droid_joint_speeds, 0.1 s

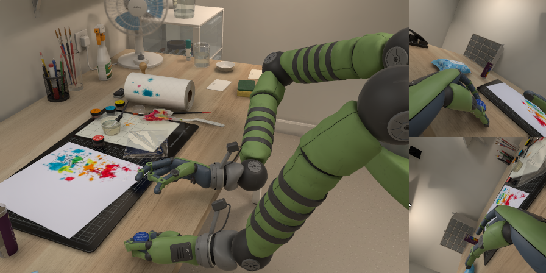R joints 84 88 49 122 -48 -72 28, 616 -380 107, 94 34 11, 34 -94 -4, 34, tips 16 6 146, 15 75 144, 6 34 79. L joints -37 89 -9 81 2 -54 56, 660 -312 19, 24 -86 -46, -97 -17 -19, 22, tips 17 -14 147, 15 -67 143, 6 -35 77. Torso joints 474. Camera 821 330 646, -37 -78 -50, -90 43 1

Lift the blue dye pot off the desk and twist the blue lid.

[-0.13, 0.43, -0.08, -0.25, -0.50, -0.17, 0.27, 0.71, 0.000, 0.000, 0.000, 0.000, 0.000, 0.000, 0.000, 0.000, 0.000, 0.00, 0.00, 0.00, 0.00, 0.00, 0.00, 0.00, 0.94, 0.000, 0.000, 0.000, 0.000, 0.000, 0.000, 0.000, 0.000, 0.000, 0.001]
